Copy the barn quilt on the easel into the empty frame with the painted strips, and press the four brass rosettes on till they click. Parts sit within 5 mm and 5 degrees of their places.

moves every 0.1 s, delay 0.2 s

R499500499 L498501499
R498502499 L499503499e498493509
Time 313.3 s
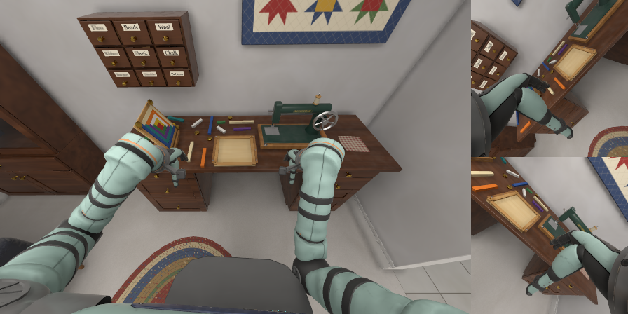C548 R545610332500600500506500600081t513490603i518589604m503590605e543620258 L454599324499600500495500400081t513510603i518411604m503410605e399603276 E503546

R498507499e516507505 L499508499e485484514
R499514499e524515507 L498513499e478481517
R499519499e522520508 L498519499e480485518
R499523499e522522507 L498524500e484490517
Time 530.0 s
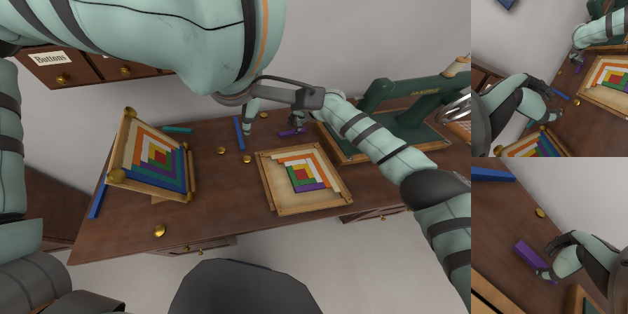C554 R554617369500600500478500598032t513517604i520562605m506561605e588572275 L502551307500600500481500402026t512480604i520442605m505441606e425505298 E511541

hold
R499498497 L501500497
hold
L501500497
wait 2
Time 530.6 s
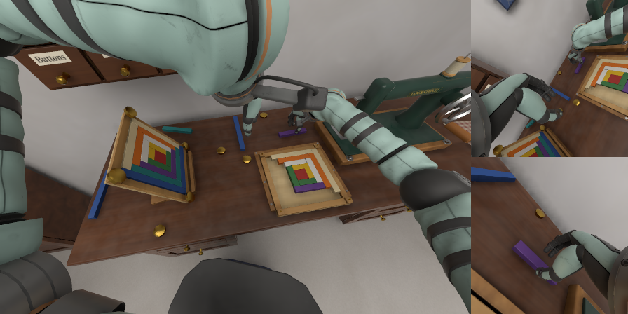C554 R554617369500600500478500598032t513517604i520562605m506561605e588572275 L503552307500600500481500402026t512480604i520442605m505441606e425505298 E511541

hold
R499503496
R499507496500501500500
R500510496
R500512496
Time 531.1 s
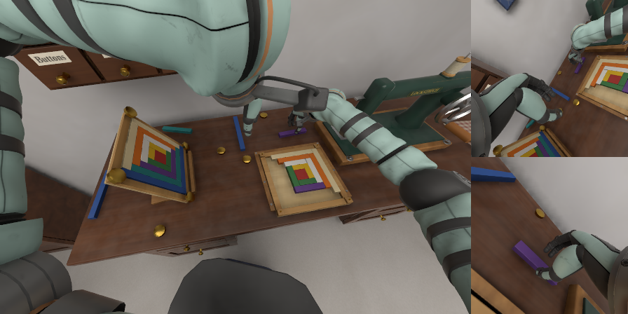C554 R554618369500600500479500598032t513517604i520562605m506561605e587573275 L503552307500600500481500402026t512480604i520442605m505441606e425505298 E511541

R499509496
R499505496t500503500i500497500m500497500
Rt500508500i500492500m500492500
Rt500502500i499499500m500499500
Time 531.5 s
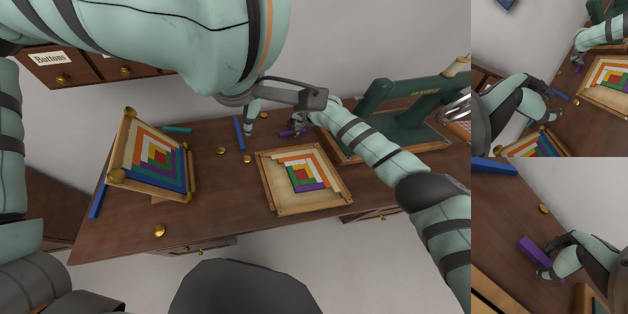C554 R554622369500600500479500598032t513517604i520562605m506561605e586574275 L503552307500600500481500402026t512480604i520442605m505441606e425505298 E511541

Rt501507499i499497499m500497499
Rt500502500i500496500m500496500
Rt500503500i500496500
Rt500502501i500497501
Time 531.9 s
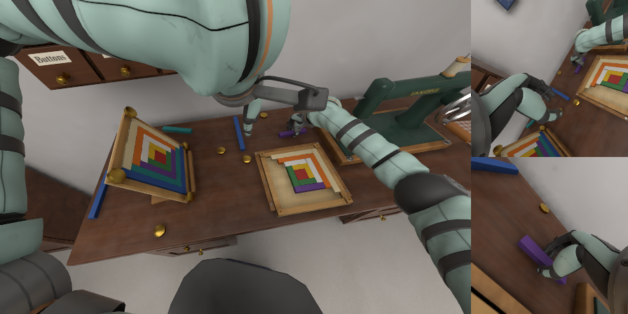C554 R554623369500600500479500598024t513522604i520558605m506558605e586574275 L503552307500600500481500402026t512480604i520442605m505441606e425505298 E511541

Rt499500500i499500500m499500500
Rt500506498i499497499m499498498
Rt501512496i499494498m499495497
R499498496t502515495i500493498m500493497
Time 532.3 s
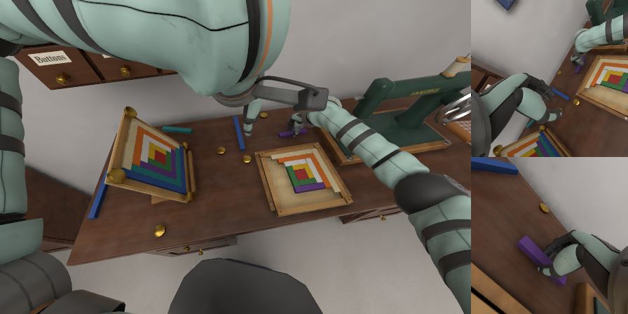C554 R554623369500600500479500598018t513524605i520555606m505554606e586574275 L503552307500600500481500402026t512480604i520442605m505441606e425505298 E511541

R499492496
R499484495i499493498m500493498
R496473490500497500500t501513496
R493465483500493500500
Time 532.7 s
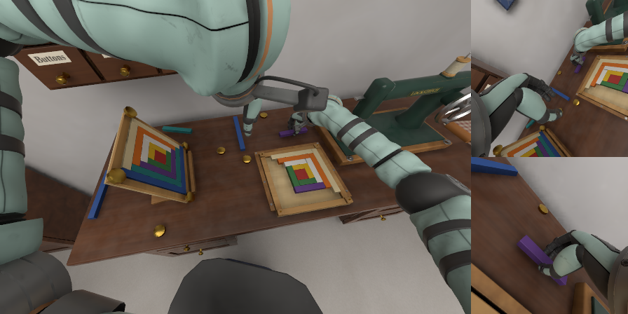C554 R554621369500600500479500598015t513526604i520554605m505554605e587574274 L503552307500600500481500402026t512480604i520442605m505441606e425505298 E511541

R490470473500485500500
R487481464500478501500
R485489461500474501500
R485495460499472500500
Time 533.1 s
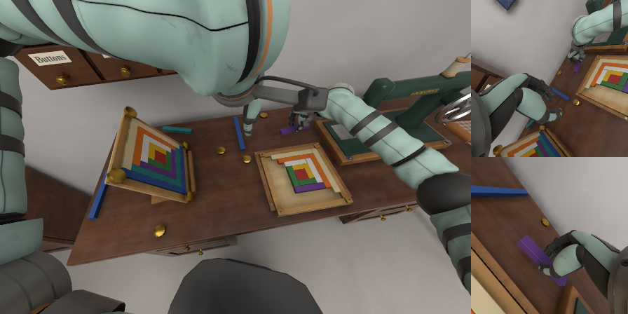C554 R551608360501600501463500593015t513526604i519554605m505553605e594571272 L503552307500600500481500402026t512480604i520442605m505441606e425505298 E511541

R485498461499472500500
R485499462499472501500
R485501462499471501500
R485502462499471500500
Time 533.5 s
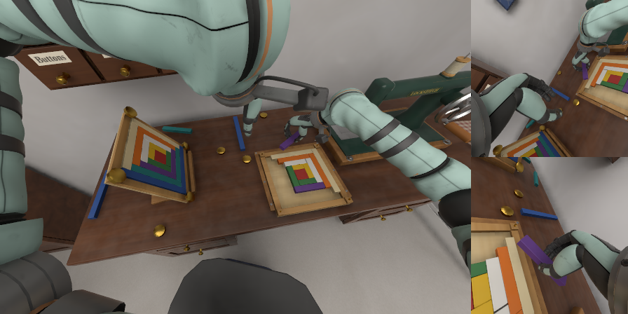C554 R544606344501600501429500570015t513526604i519554605m505553605e601572266 L503552307500600500481500402026t512480604i520442605m505441606e425505298 E511541

R485503462499471500500
R485504463499471501500
R485507464499471501500
R487510467500472500500
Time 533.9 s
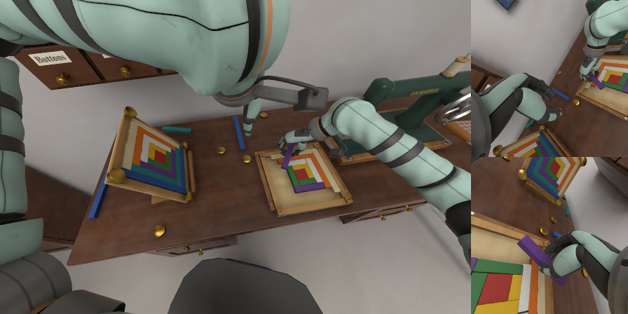C554 R538607328501600501406500533015t513526604i519554605m505553605e604574263 L503552307500600500481500402026t512480604i520442605m505441606e425505298 E511541

R490512475500476500500
R492514482499481500500
R495513490499488500500
R498509495499493500500
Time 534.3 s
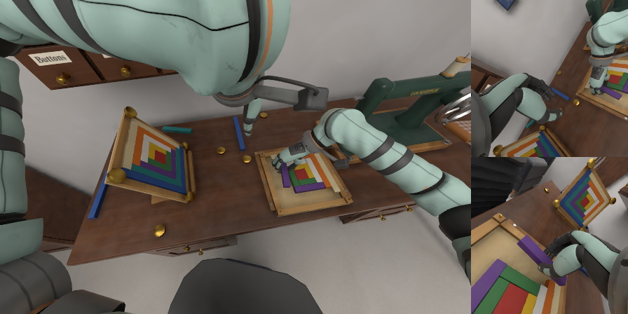C554 R533612316500600501400500495015t513526604i519554605m505553605e603577262 L503552307500600500481500402026t512480604i520442605m505441606e425505298 E511541

R499505497
R500501498500499500500
hold
hold
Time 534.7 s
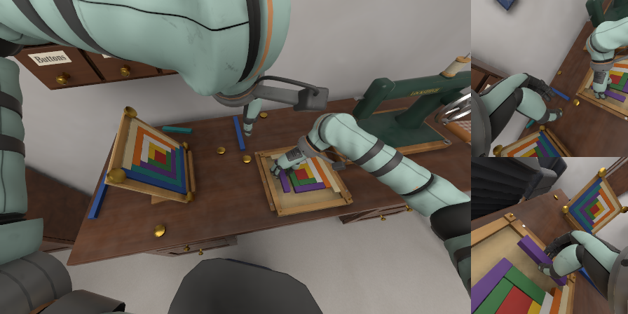C554 R532615314500600500401500485015t513526604i519554605m505553605e601579262 L503552307500600500481500402026t512480604i520442605m505441606e425505298 E511541

R500506498501499500500
R501512497501497500500
R501513497501498500500
R500511498
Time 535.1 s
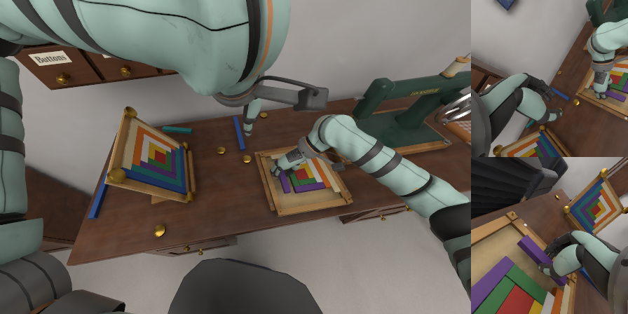C554 R533617314500600501401500483015t513526604i519554605m505553605e601580262 L503552307500600500481500402026t512480604i520442605m505441606e425505298 E511541

R500508499
R499505499t500510497i500495498m500495498
R499503499t500503499i500498499m500498499
Rt500499500i500501500m500501500
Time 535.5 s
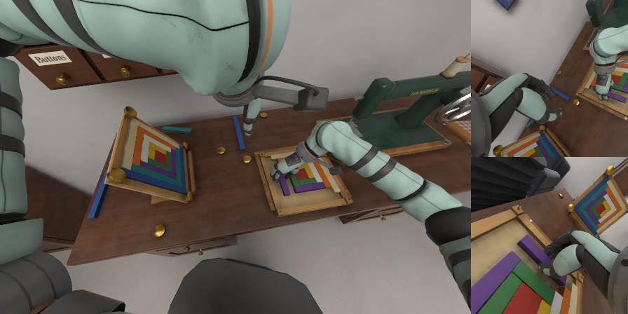C554 R533621314500600501402500482015t513526604i519554605m505553605e600583261 L503552307500600500481500402026t512480604i520442605m505441606e425505298 E511541

Rt500499500i500502500
Rt500498500i500502500m500502500
Rt500498500i500502500m500502500
Rm500502500
Rm500503500
R499499498500500498500t500498500i500501500
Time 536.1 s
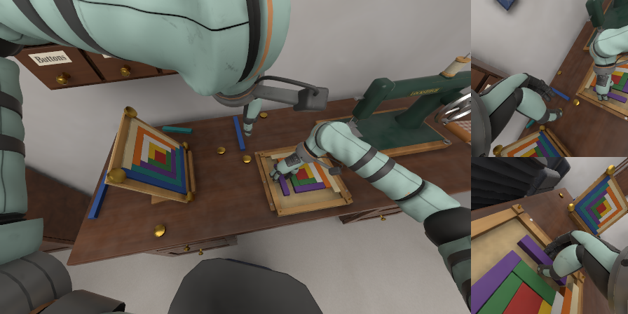C554 R533622314500600501402500482021t513523604i520556605m505556605e600583261 L503552307500600500481500402026t512480604i520442605m505441606e425505298 E511541

R498497498502501489500i500501500
R496496499503502479500i500501500
R495496499503502476500
R495496499503501479500
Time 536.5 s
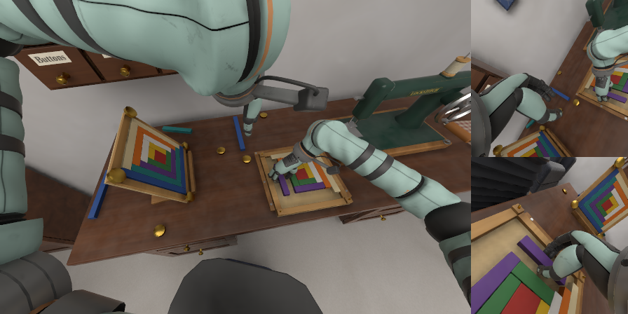C554 R533621314511599503402512483024t513521604i520557605m505558605e599581262 L503552307500600500481500402026t512480604i520442605m505441606e425505298 E511541

R502498500502500488500t500499501
R509500500
R512500501
R512500502
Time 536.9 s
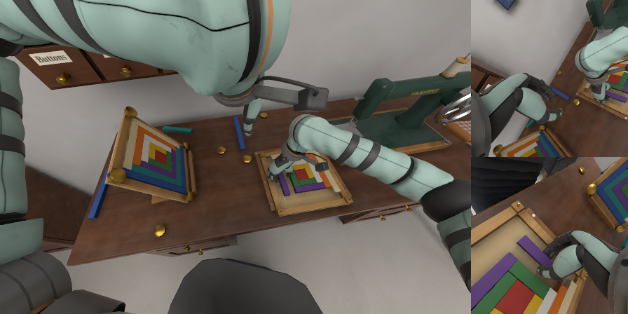C554 R535620314535593506408536485025t512520604i520558605m505558605e597572270 L503552307500600500481500402026t512480604i520442605m505441606e426505298 E511541

R508500502
R504500501
R500499500
R497498499
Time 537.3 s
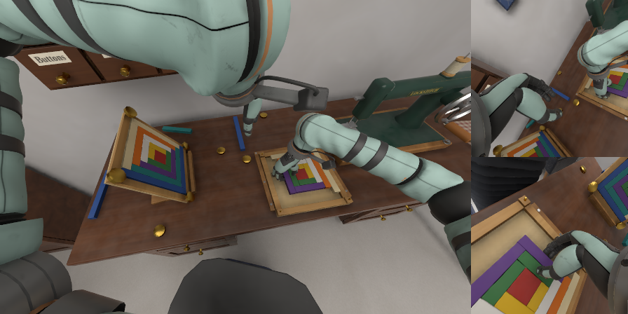C554 R538620315535593506408536485026t512520605i520558605m505558605e598572269 L503552307500600500481500402026t512480604i520442605m505441606e425505298 E511541

hold
hold
hold
R500493498
R503485498e496498503
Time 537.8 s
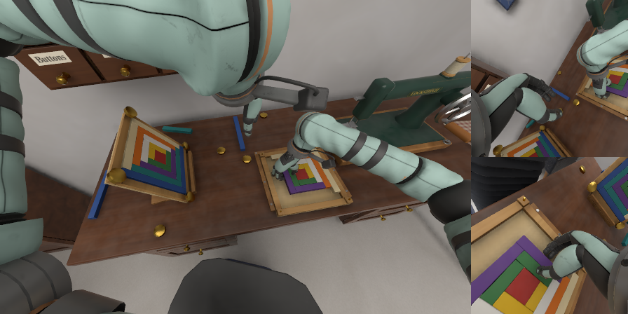C554 R537619316535593506408536485026t512520605i520558605m505558605e598572269 L503552307500600500481500402026t512480604i520442605m505441606e425505298 E511541

R513478495500500502500
R525475491499500505500t500497499i500503500m500503500
R539481487499501508500t500497499i500504500
R549491485498501510500t500497500
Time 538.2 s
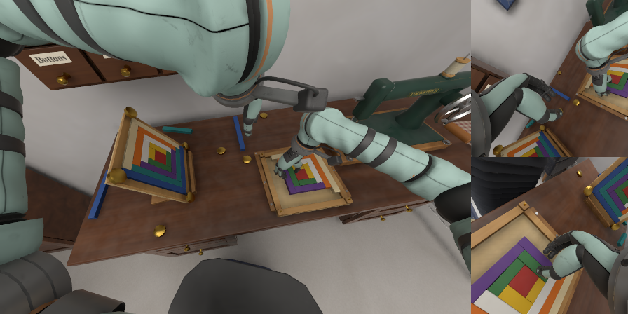C554 R540613315534594506407534485026t512520605i520558605m505558605e601569268 L503552307500600500481500402026t512480604i520442605m505441606e425505298 E511541

R553497484498500511500
R553499484498500511500
R551500484498500511500
R548501485498500511500
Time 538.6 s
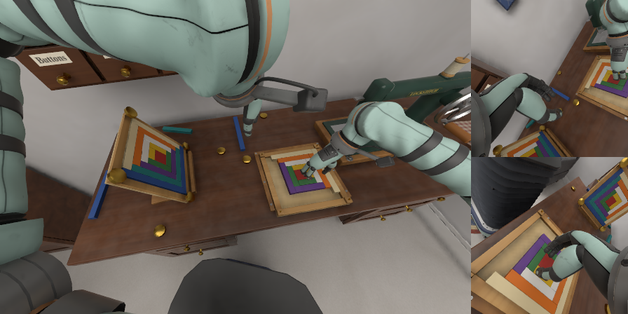C554 R562608308518598503403518485032t512517604i520562605m505561605e618566248 L503552307500600500481500402026t512480604i520442605m505441606e425505298 E511541

R541501487498500509500
R533500489499500506500
R522500492499500503500
R512501495
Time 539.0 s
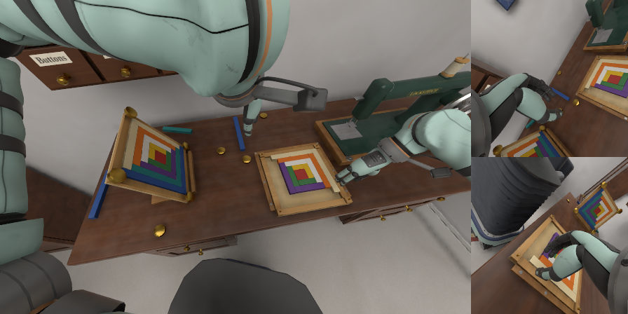C554 R580608303503600501401503485032t512517605i520562605m505561605e624565238 L503552307500600500481500402026t512480604i520442605m505441606e425505299 E511541

R505500497
hold
hold
hold
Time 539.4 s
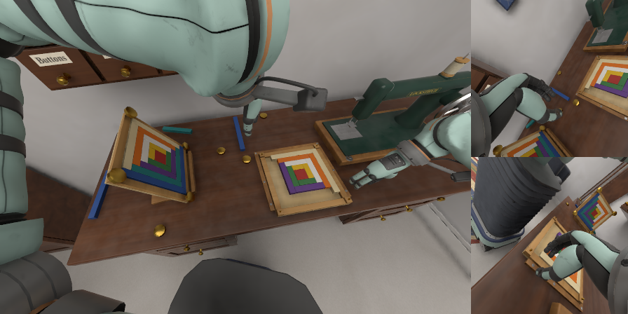C554 R587608301500600500401500484032t512517605i520562605m505561605e626563234 L503552307500600500481500402026t512480604i520442605m505441606e425505299 E511541

hold
hold
R498501498
hold
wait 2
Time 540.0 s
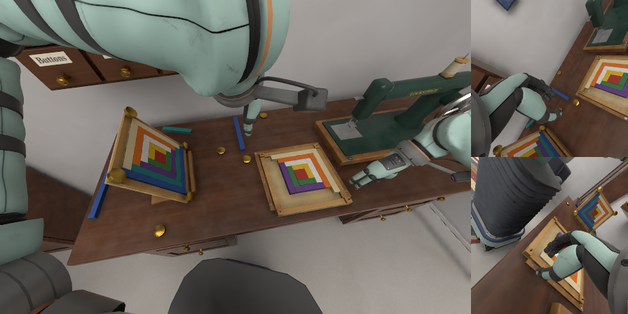C554 R587608301500600500401500484032t512517605i520562605m505561605e626563234 L503552307500600500481500402026t512480604i520442605m505441606e425505299 E511541

B499504503
B494515513
B488528525
B484540535
B481546540
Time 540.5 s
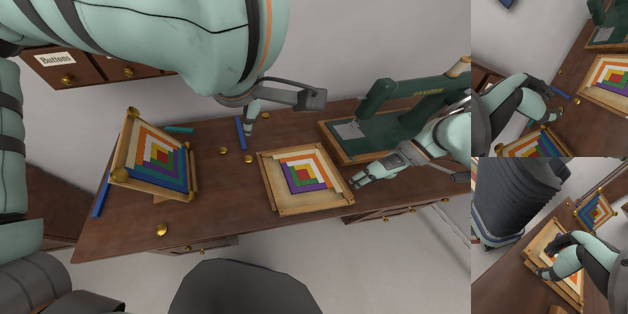C554 R586609301500600500401500484032t512517605i520562605m505561605e623563234 L502552307499600499481499402026t512480604i520442605m505441606e422505298 E511541

B481545538
B483538532
B488525521
B495511509
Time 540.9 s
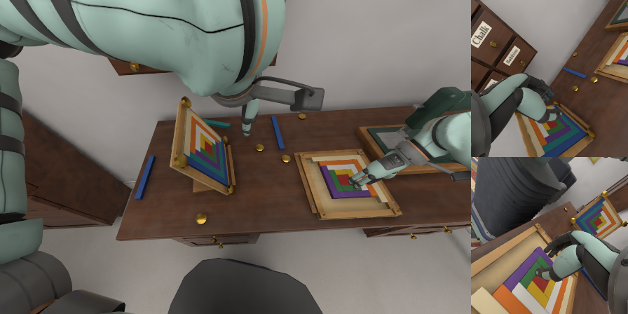C554 R588607302502600500401502484032t512517605i520562605m505561605e629564235 L503552307501600500481500402026t512480604i520442605m505441606e428505299 E511541

B501509508
B507521518
B511536529
B512547536
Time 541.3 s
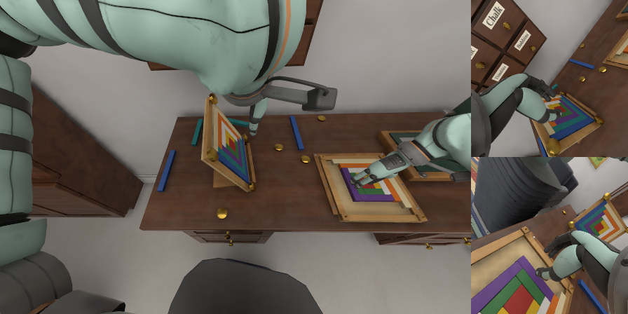C554 R589609303500600500401500485032t512517605i520562605m505561605e627565237 L506552309499600500481500402026t512480604i520442605m505441606e429506302 E511541

B513551538
B513547536
B511537530
B507524521
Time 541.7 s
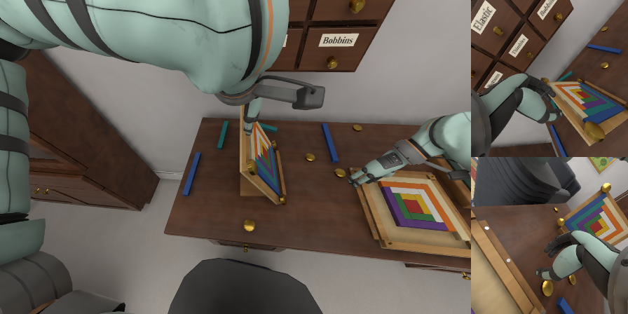C554 R587609302501600499401500484032t512517605i520562605m505561605e626564234 L503553308500600499481499402026t512480604i520442605m505441606e426506298 E511541

hold
hold
hold
hold
